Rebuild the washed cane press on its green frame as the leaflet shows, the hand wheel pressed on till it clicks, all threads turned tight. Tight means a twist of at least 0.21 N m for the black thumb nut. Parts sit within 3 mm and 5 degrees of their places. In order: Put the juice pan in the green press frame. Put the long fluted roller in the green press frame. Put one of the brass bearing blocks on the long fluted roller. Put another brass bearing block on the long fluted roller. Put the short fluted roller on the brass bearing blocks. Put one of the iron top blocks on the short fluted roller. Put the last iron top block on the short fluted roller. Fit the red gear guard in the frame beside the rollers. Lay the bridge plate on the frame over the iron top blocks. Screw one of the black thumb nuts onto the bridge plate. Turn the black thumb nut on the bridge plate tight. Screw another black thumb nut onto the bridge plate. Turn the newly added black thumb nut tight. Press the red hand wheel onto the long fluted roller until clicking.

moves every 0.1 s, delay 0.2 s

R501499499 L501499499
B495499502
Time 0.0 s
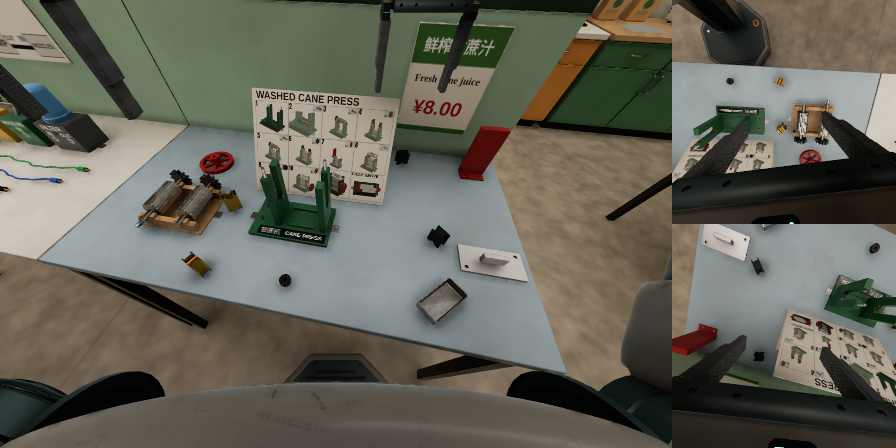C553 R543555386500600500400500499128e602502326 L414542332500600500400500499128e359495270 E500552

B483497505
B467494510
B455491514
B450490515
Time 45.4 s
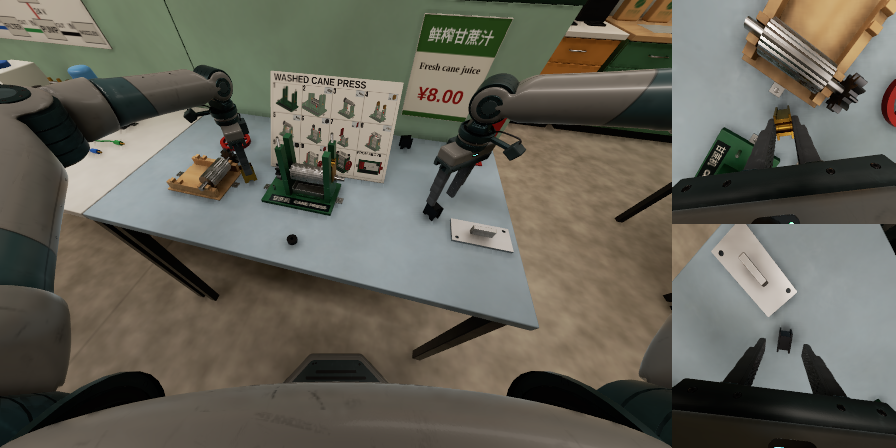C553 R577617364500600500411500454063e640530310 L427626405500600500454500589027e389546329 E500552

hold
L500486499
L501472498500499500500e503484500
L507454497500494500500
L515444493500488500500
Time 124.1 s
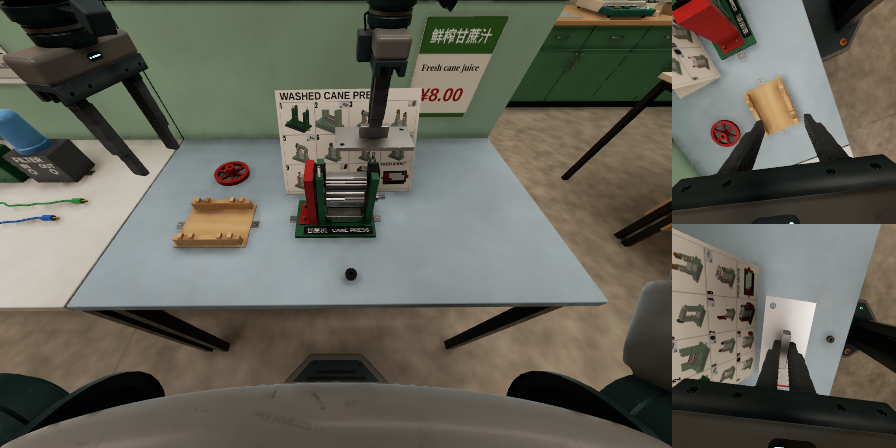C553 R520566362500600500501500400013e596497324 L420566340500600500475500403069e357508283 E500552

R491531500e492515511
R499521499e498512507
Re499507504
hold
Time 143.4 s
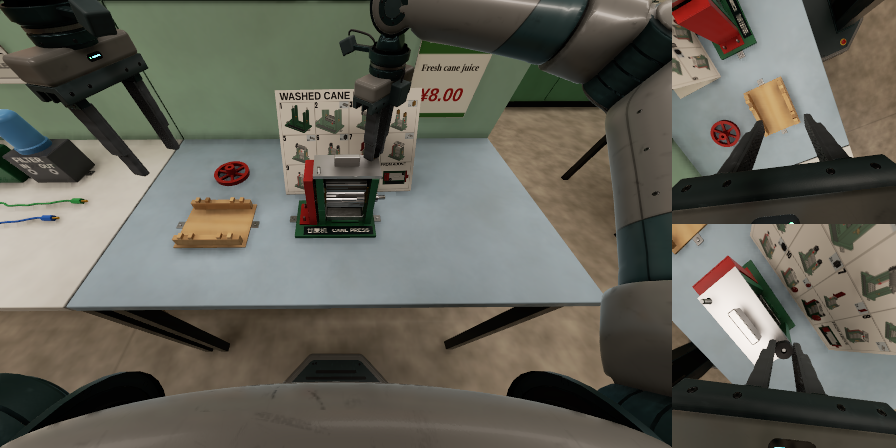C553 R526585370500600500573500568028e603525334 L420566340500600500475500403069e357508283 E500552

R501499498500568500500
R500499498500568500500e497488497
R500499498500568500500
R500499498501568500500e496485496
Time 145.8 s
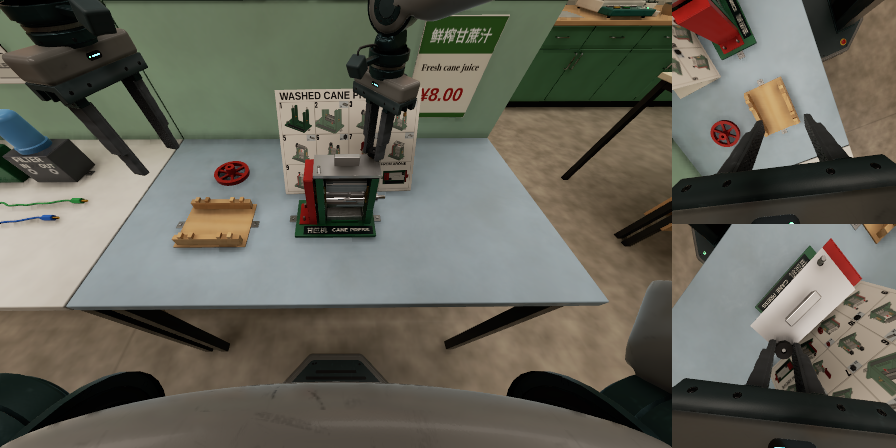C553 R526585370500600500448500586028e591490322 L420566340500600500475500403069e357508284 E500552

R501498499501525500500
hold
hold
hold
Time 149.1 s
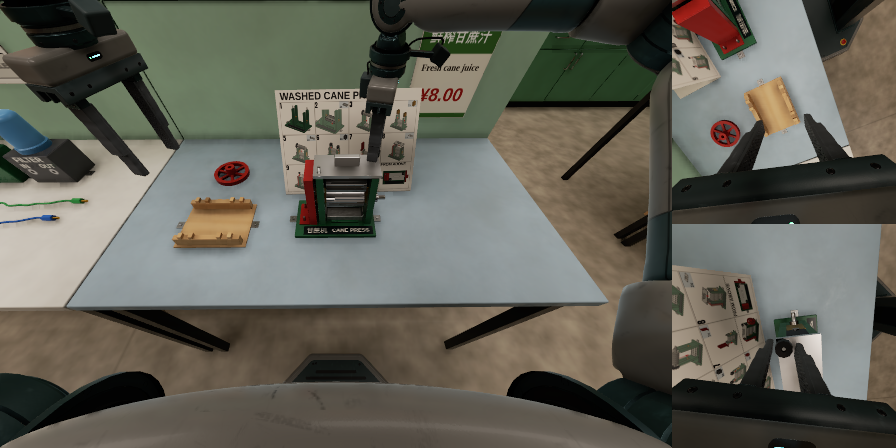C553 R526585370500600500485500401037e602511330 L420566340500600500475500403069e357508283 E500552

R501499499500432500500
R501499499500432500500e501514505
R501500499500432500500
R501499499500433500500e499507503
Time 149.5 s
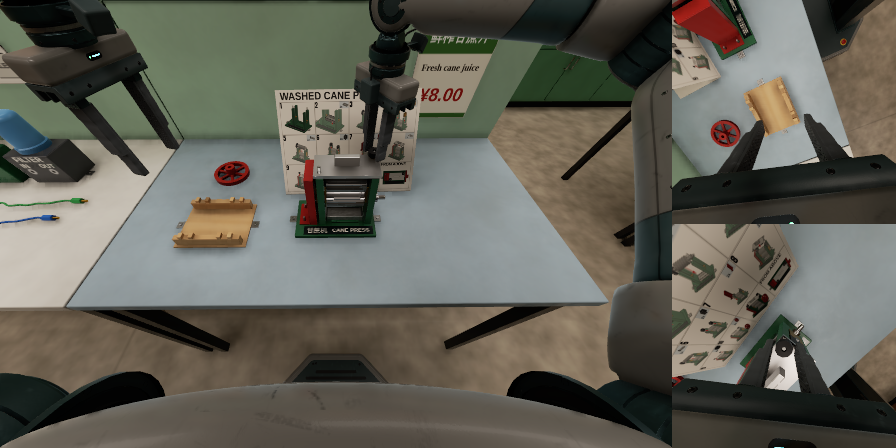C553 R526585370500600500563500422037e603517332 L420566340500600500475500403069e357508283 E500552

R501500499500434500500
R501499499500434500500e499506502
R501499499500434500500
R501499499500433500500
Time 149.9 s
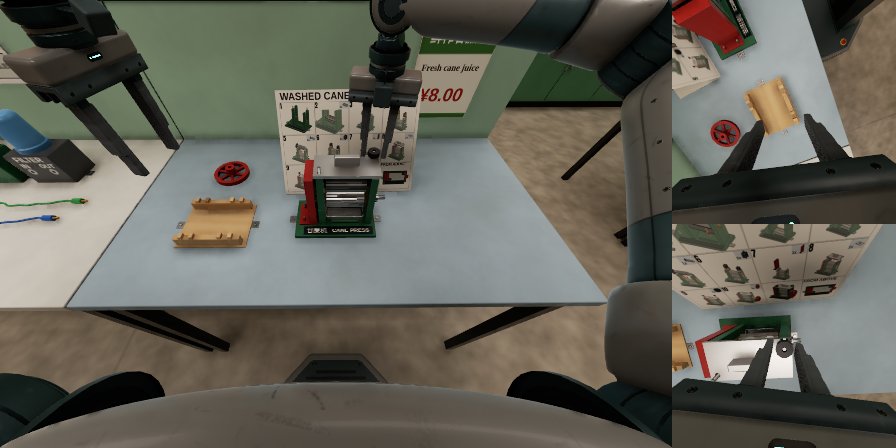C553 R526585370500600500600500492037e603520333 L420566340500600500475500403069e357508283 E500552

R501499499500432500500e499512504
R502499499500441500500
R501499499500462500500
hold
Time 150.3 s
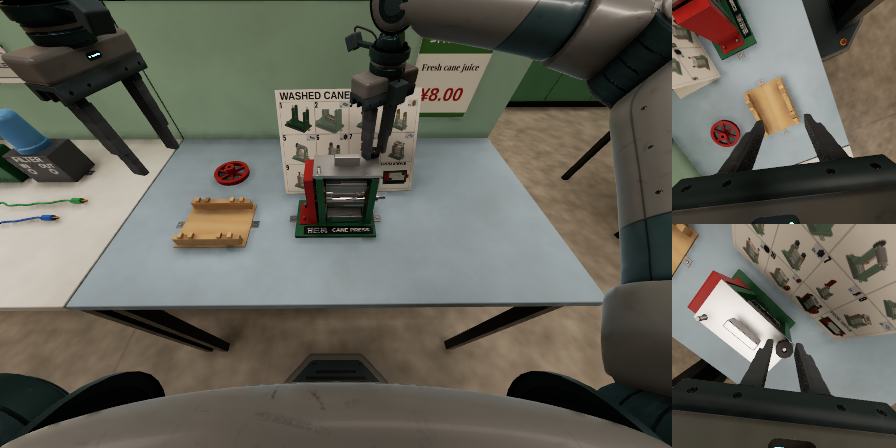C553 R526584370500600500575500566037e603524334 L420566340500600500475500403069e357508283 E500552

R501499499500495500500
R501500498500499500463
hold
hold
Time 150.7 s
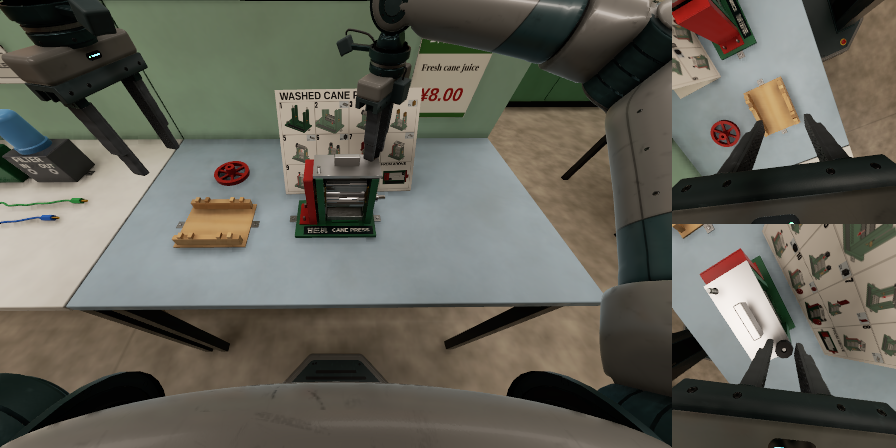C553 R526584370500600500557500582037e603525335 L420566340500600500475500403069e357508283 E500552

R501499498
R501499498500509500500
R501499498500530500500
R501499498501550500500e499491498
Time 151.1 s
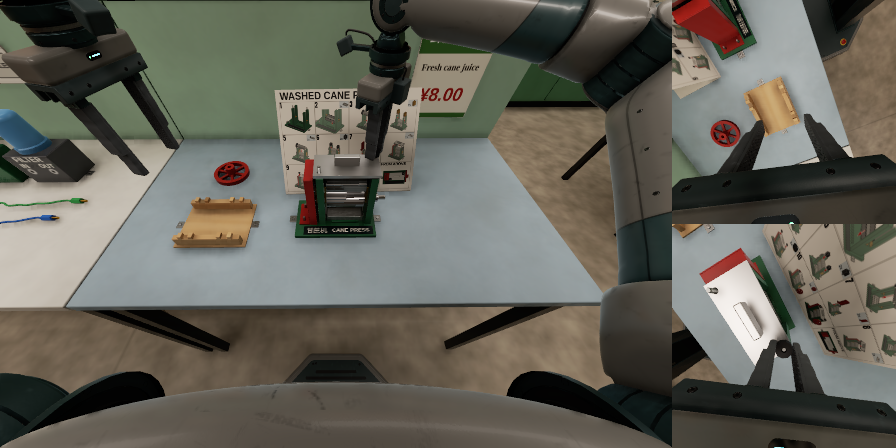C553 R526584370500600500557500582027e603525335 L420566340500600500475500403069e357508283 E500552

R501499498501563500500
R501499498500567500500e498487497
R501499498501568500500
R501499498501568500500e497487497
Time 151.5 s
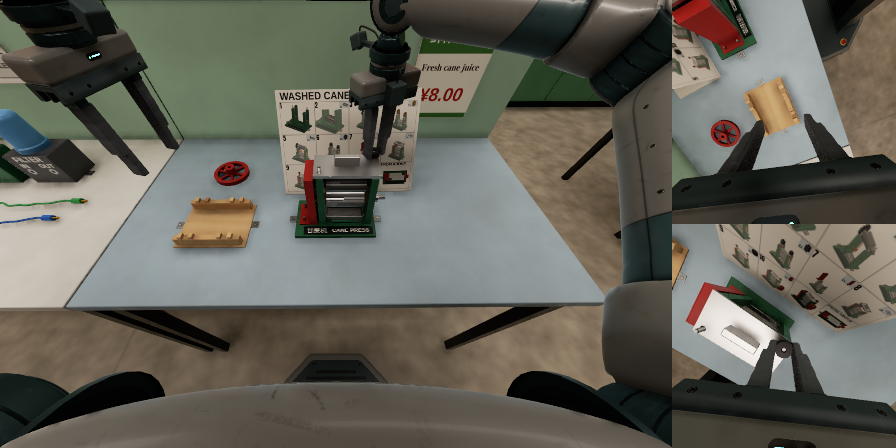C553 R526585370500600500593500537027e603523334 L420566339500600500475500403069e357508283 E500552

R501499498501569500500
R500499498501569500500e497485496
R500499498501569500500
R500499498501568500500
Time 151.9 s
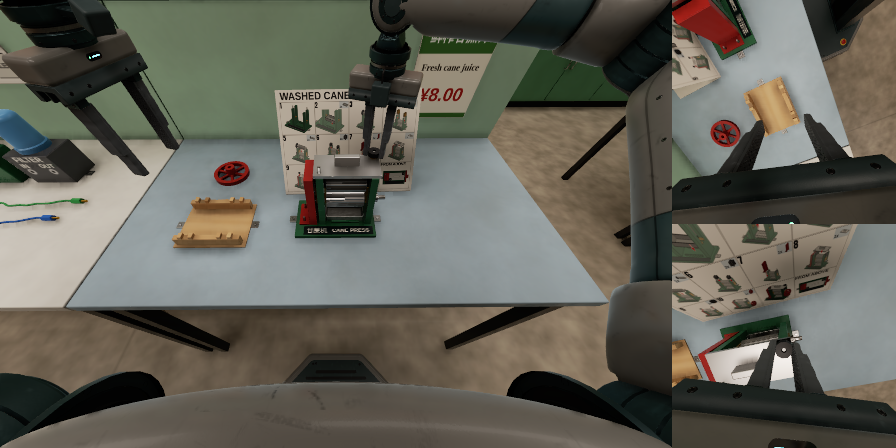C553 R526585370500600500590500457027e603519333 L420566339500600500475500403069e357508283 E500552

R500499498500568500500e496486496
R500499498501568500500
R500499498501568500500e494483495
R500499498501568500500
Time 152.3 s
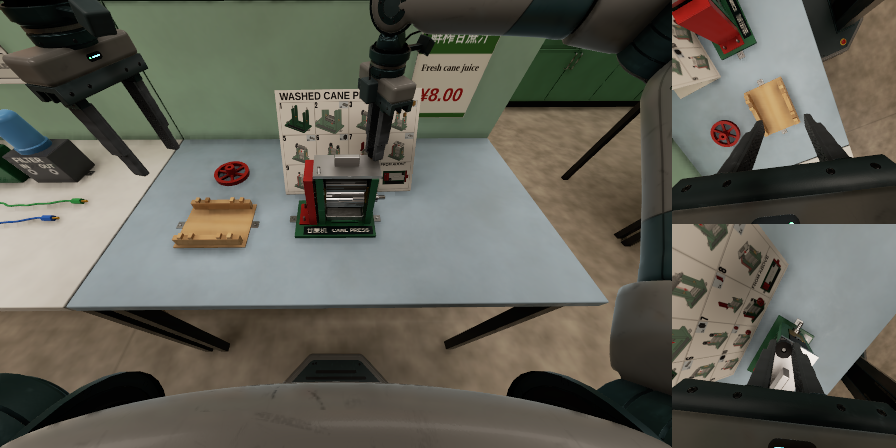C553 R526585370500600500530500405027e602514331 L420566340500600500475500403069e357508283 E500552

R500499499501568500500e493483495
R500499499501568500500
R500499499501568500500e492482494
R500499499501568500500
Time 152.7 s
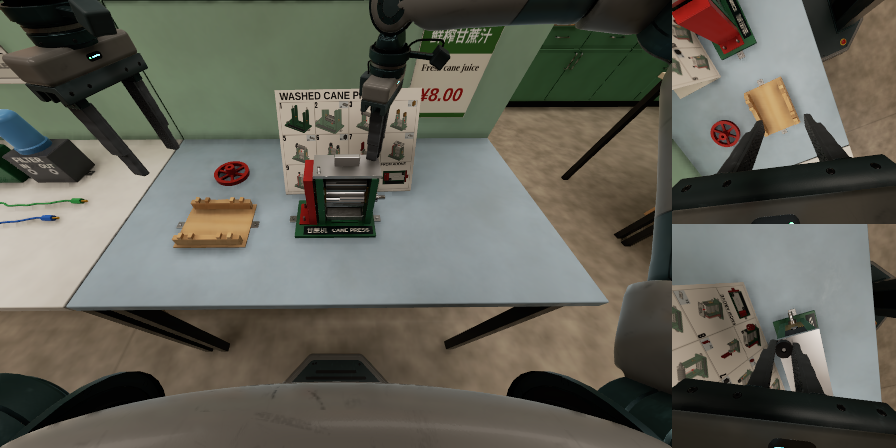C553 R526585370500600500451500413027e601508329 L420566340500600500475500403069e357508283 E500552

R500499499501568500500e490481493
R500499499501568500500
R500499499501568500500e488479492
R500499499501568500500
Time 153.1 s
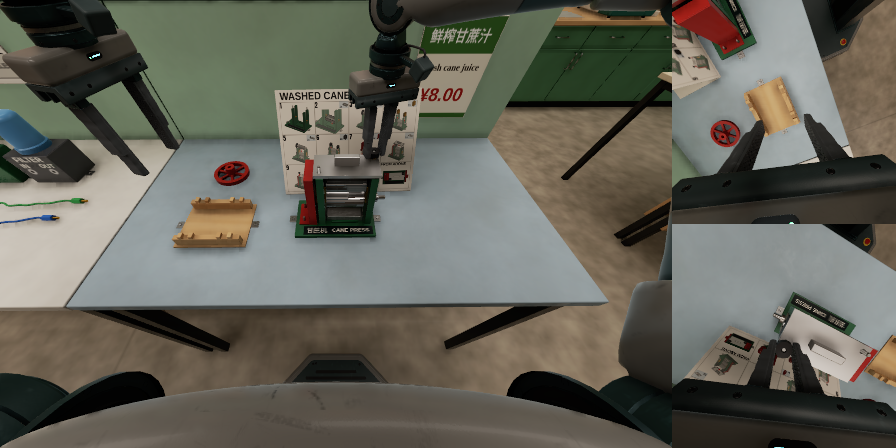C553 R526585370500600500403500477027e598502327 L420566340500600500475500403069e357508283 E500552

R500498499501568500500e486478492
R501498499501568500500
R501498499501568500500e482478491
R501498499501568500500
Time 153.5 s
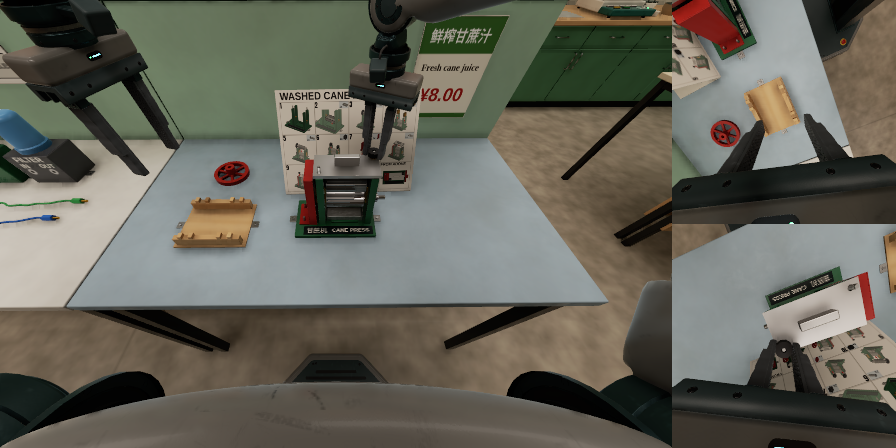C553 R526585370500600500417500556027e595495324 L420566340500600500475500403069e357508283 E500552

R501498499501568500500e478477489
R501498499501560500500
R501498499501538500500
R501498499501518500500
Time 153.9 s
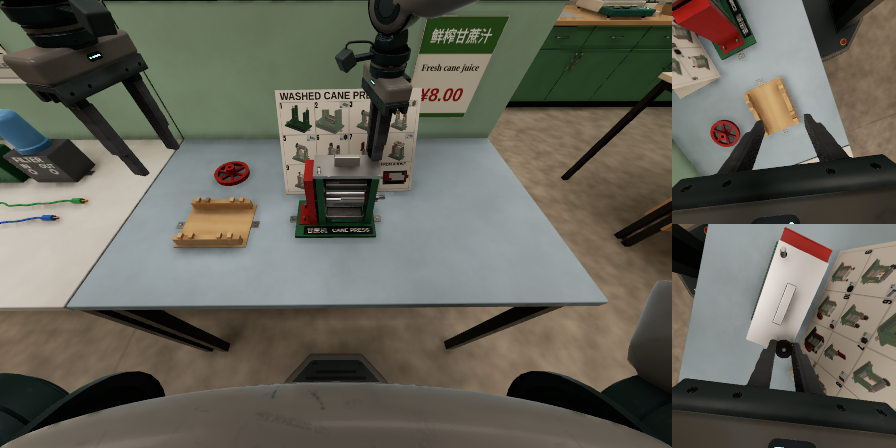C553 R526585370500600500484500599027e589487320 L420566340500600500475500403069e357508283 E500552

hold
hold
hold
R501498499501499500510
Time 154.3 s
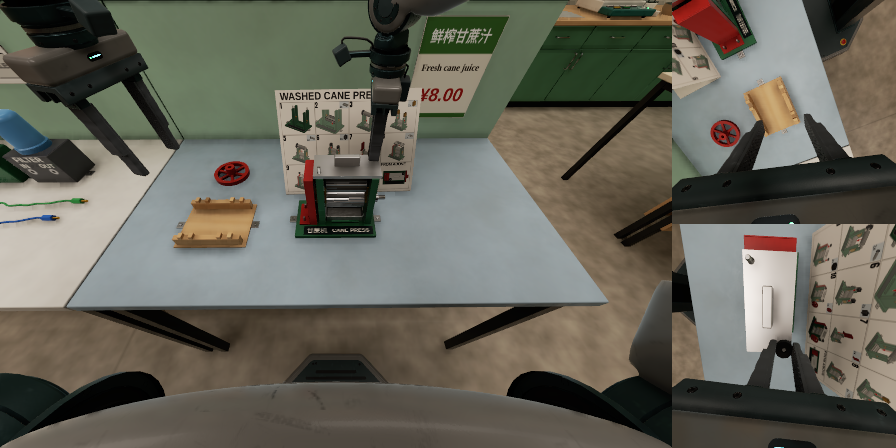C553 R526585370500600500509500600027e586484318 L420566340500600500475500403069e357508283 E500552

hold
hold
R501500499500500500500
R501500499500492500500e505510506
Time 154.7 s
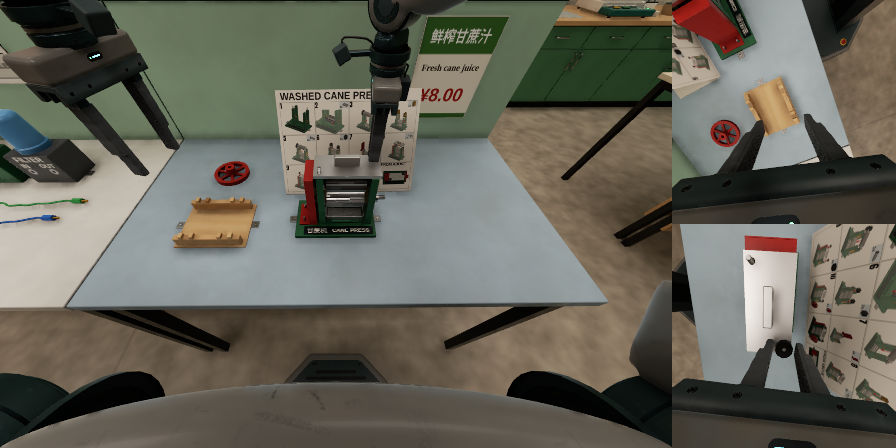C553 R526584370500600501508499600037e586484318 L420566340500600500475500403069e357508283 E500552

R501500498500471500500e515521512
R502499499500450500500
R502499499500437499500
R502499499500433499500e515526513
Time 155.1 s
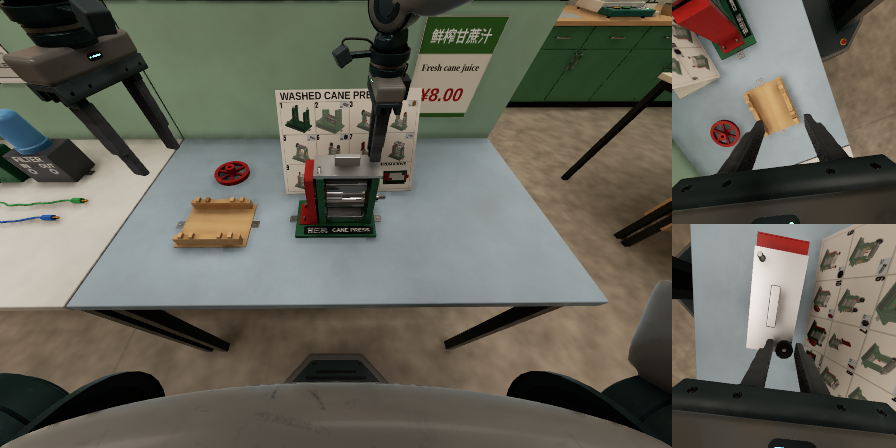C553 R526584370500600501489499599037e589486320 L421566340500600500475500403069e358508284 E500552

R501500499500432500500
R500499499500432500500e511523511
R501500499500433500500
R501499499500433499500e507520510
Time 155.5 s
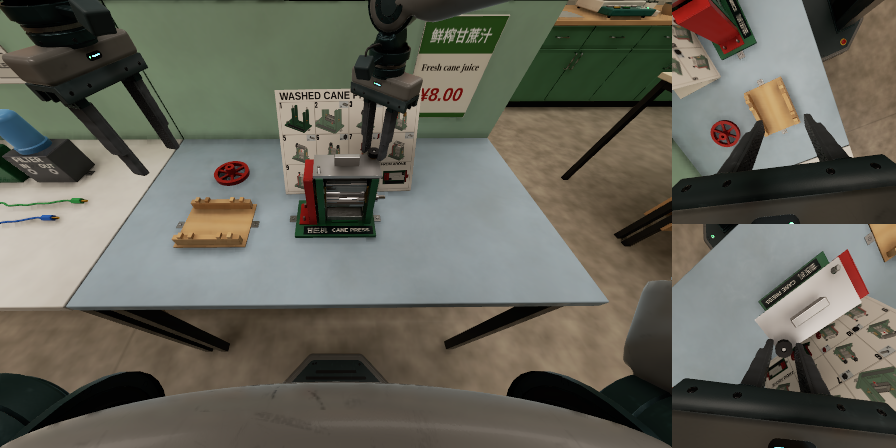C553 R526584370500600501420500561037e595495324 L420566340500600500475500403069e357508283 E500552

R501500499500432499500
R501499499500432499500e505520509
R501500498500432500500
R501499498500432500500e504518507
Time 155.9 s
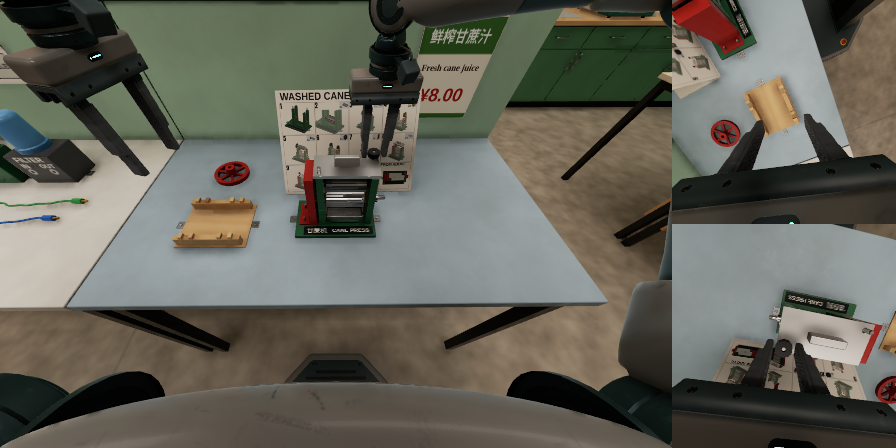C553 R526585370500600501401500483037e599502327 L420567340500600500475500403069e357508283 E500552

R501500498500432499500
R501499499500432499500e501516507
R501499499500432499500
R501499499500433500500e502516506
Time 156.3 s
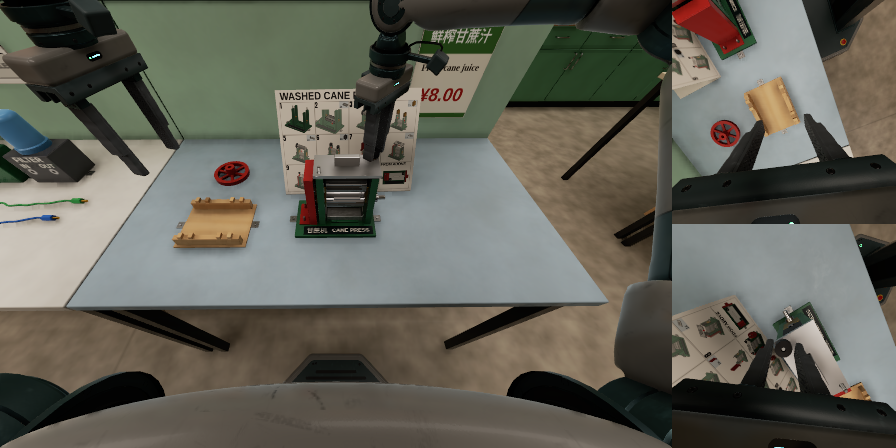C553 R526584370500600501445501416037e601509329 L420566340500600500475500403069e357508283 E500552

R501500499500433500500
R501500499500432500500e500515506
R501499499500432500500
R501499499500432499500
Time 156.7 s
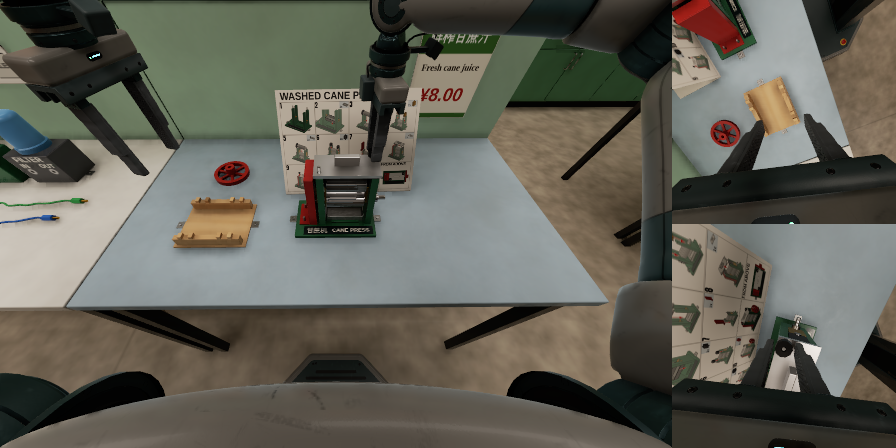C553 R526585370500600500524500403037e602514331 L420566340500600500475500403069e357508283 E500552

R502499499500432499500e500514505
R501499499500433500500e499508503
R501499499500434500500e500506502
R501499499500434500500
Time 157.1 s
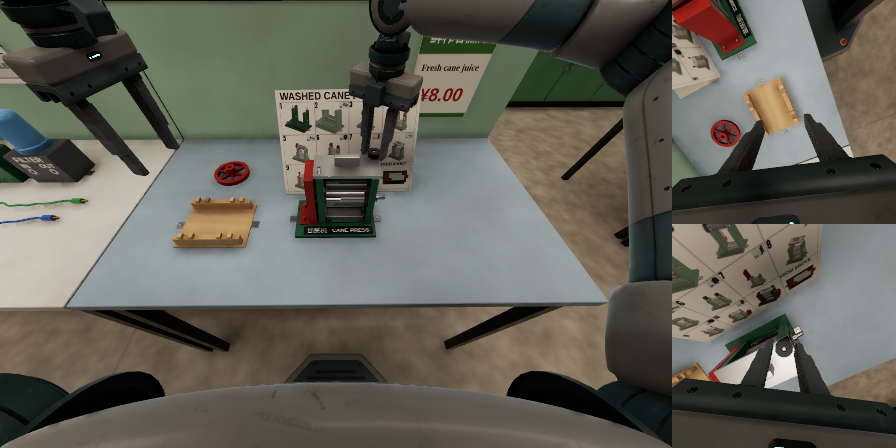C553 R526585370501600500588500452037e603519333 L420566340500600500475500403069e357508283 E500552

R501499499500434500500e500510503
R501500499500433500500
R501500499500432500500e500511503
R501499499500439500500
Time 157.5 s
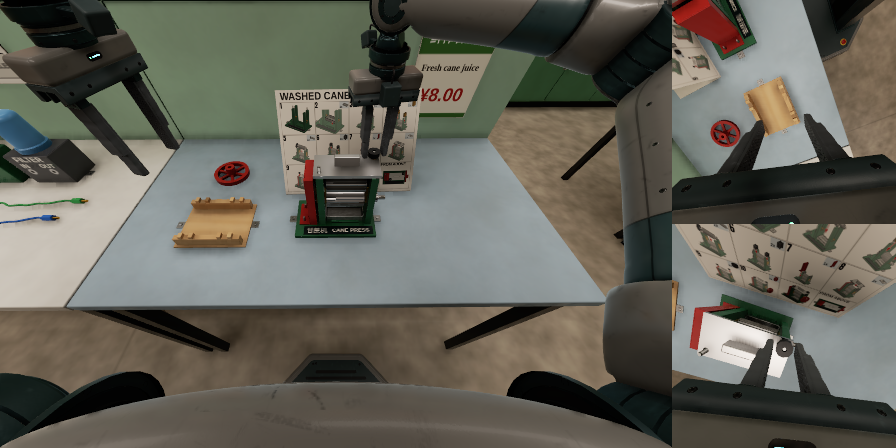C553 R526584370500600500596500529037e603522334 L420566340500600500475500403069e357508283 E500552

R501499498500459500500
hold
hold
R501499499500499500463
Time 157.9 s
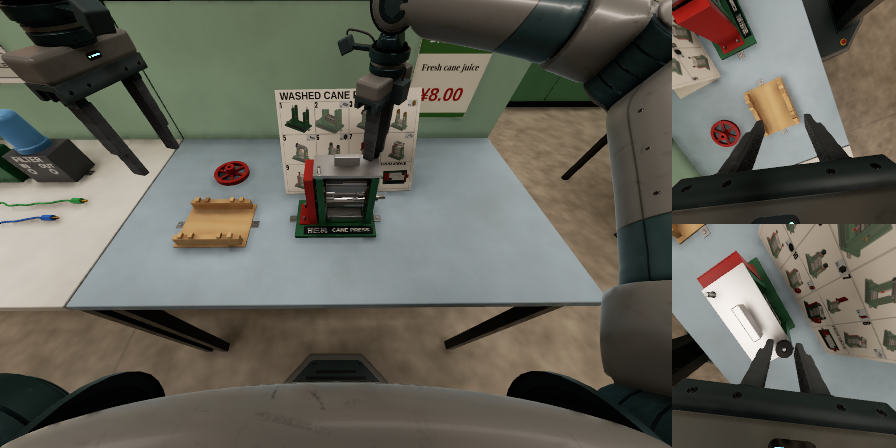C553 R526584370500600500559500581037e603525335 L420566340500600500475500403069e357508283 E500552

hold
hold
hold
R501499498500507500500
R501499498500528500500
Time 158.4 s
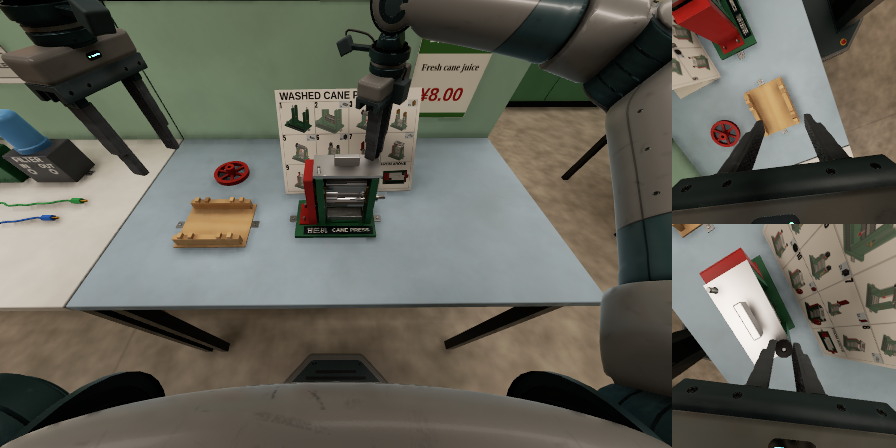C553 R526584370500600501557499582028e603525335 L420566340500600500475500403069e357508283 E500552

R501499498500549500500e498492499
R501499498500562500500
R501499498500566501500e498487497
R501499498500568501500
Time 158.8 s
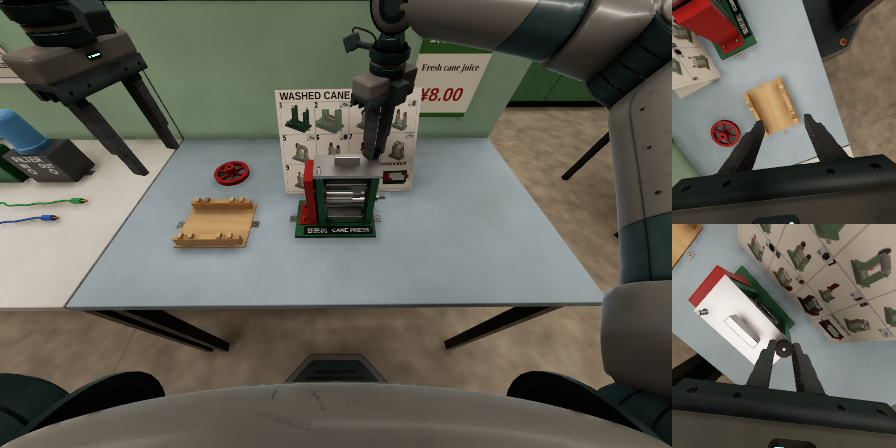C553 R526585370500600500583499556028e603524334 L420566340500600500475500403069e357508283 E500552

R501499498500568501500
R500499498500568501500e497488497
R500499498501568501500
R500499498501568501500
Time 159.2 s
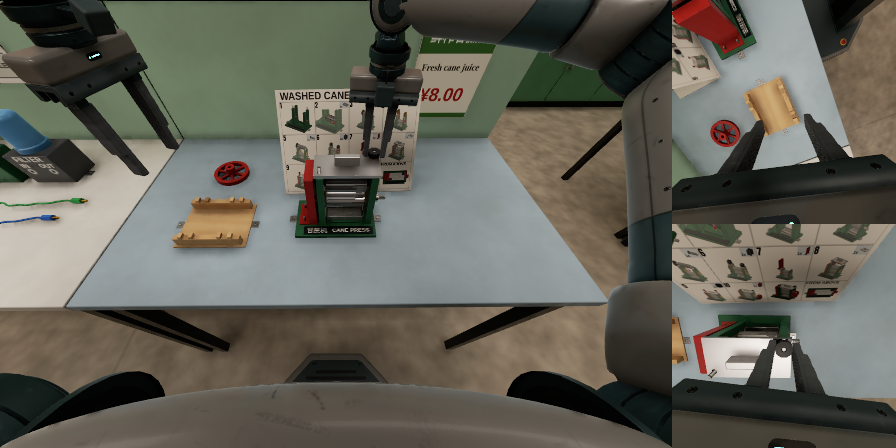C553 R526584370501600500598499478028e603520333 L420566340500600500475500403069e357508283 E500552

R500499498501568501500e497488497
R500499498500568501500
R500499498501568501500e496483495
R500499498501568501500
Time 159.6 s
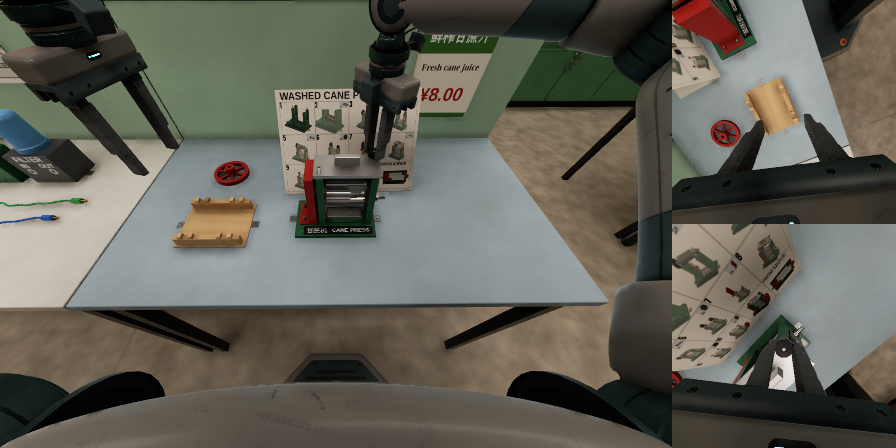C553 R526585370501600500550500414028e602515332 L420566340500600500475500403069e357508283 E500552

R500499499501568501500e495484495
R500499499501568501500
R500499499501568501500e494483494
R500499499501568501500
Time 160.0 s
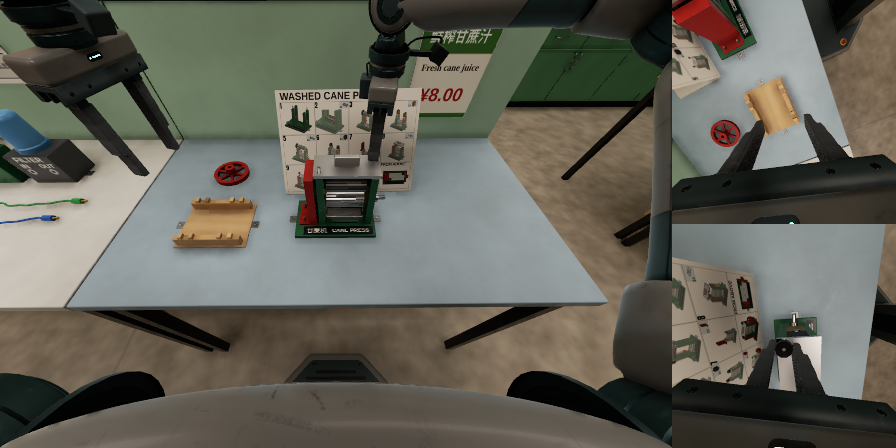C553 R526585370501600500471500404028e601510330 L420566340500600500475500403069e357508283 E500552

R500499499501568500500
R500499499501568500500e491482494
R500499499501568500500
R500499499501568500500e488479492
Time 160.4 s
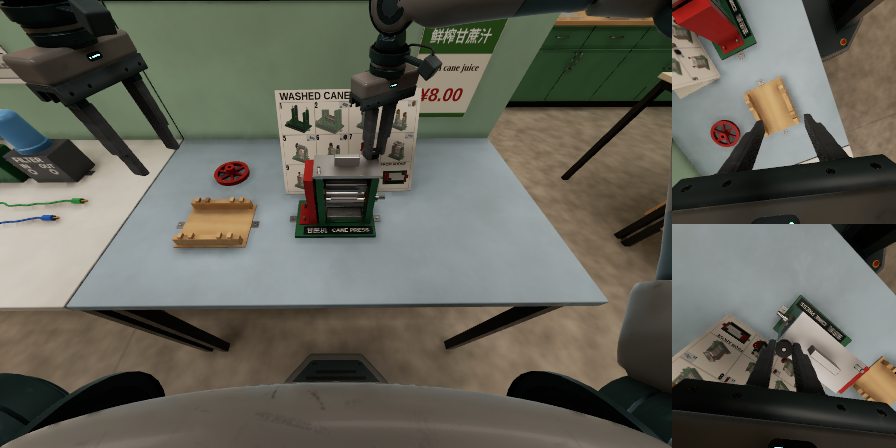C553 R526585370500600500410500456028e599504328 L420566340500600500475500403069e357508283 E500552

R501499499501568500500
R501499499500568500500e486479491
R501498499500568500500
R500498499500567500500e483478491
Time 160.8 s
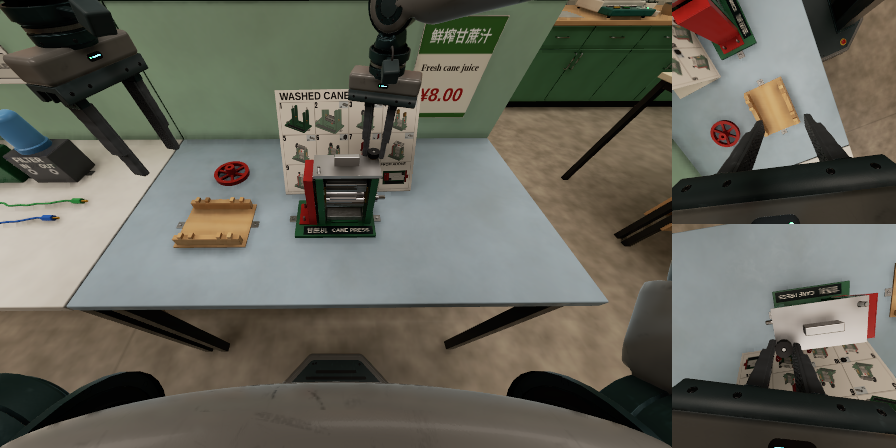C553 R526585370500600500407500536028e596497325 L420566340500600500475500403069e357508283 E500552

R500498499501567500500
R500498499501568500500e480478490
R500498499501561500500
R501498499501541500500
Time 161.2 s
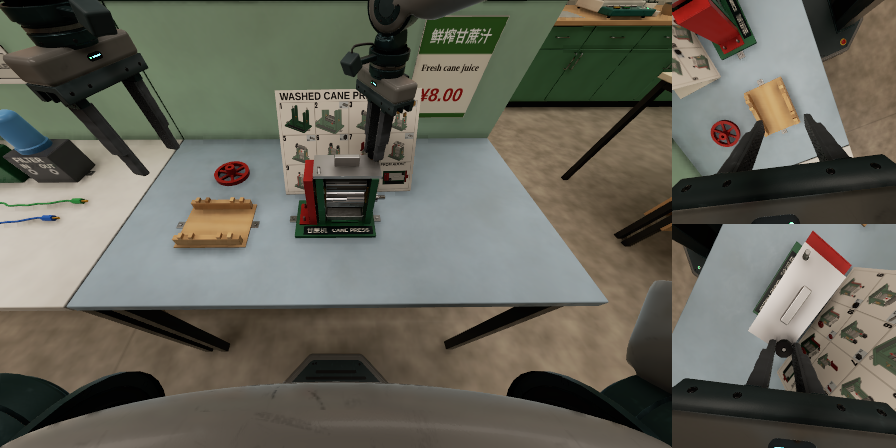C553 R526585370500600500463500593028e591489321 L420566340500600500475500403069e357508283 E500552

hold
hold
hold
hold
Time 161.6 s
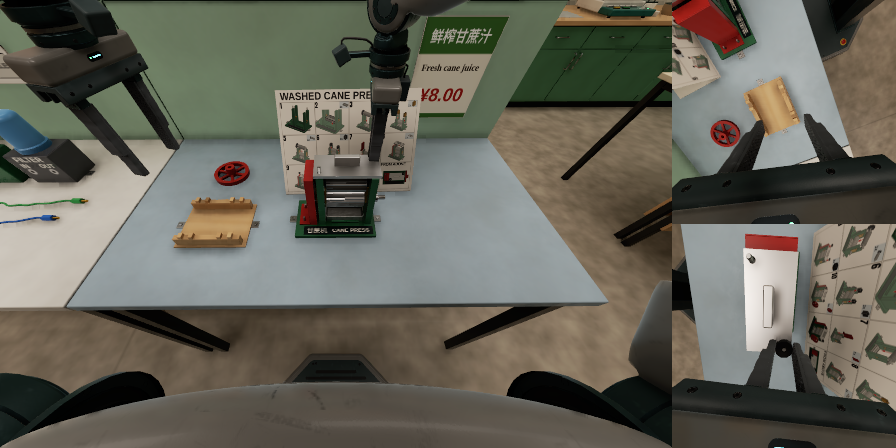C553 R526585370501600500508500600028e586484319 L420566340500600500475500403069e357508283 E500552

R500498499501500500510
R500498499501500500509
hold
hold
